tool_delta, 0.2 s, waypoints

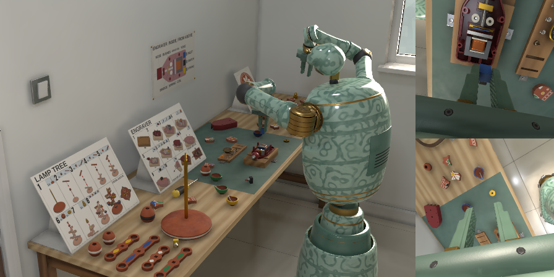R 492 700 2612, -3 97 26, 71 20 -68, 29. L 274 940 2450, -2 100 0, -89 -2 46, 17. Base. Camera 1079, 0 38 93, 100 -1 0

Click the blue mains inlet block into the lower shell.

R500500500 L489500528501500500494 B500500500
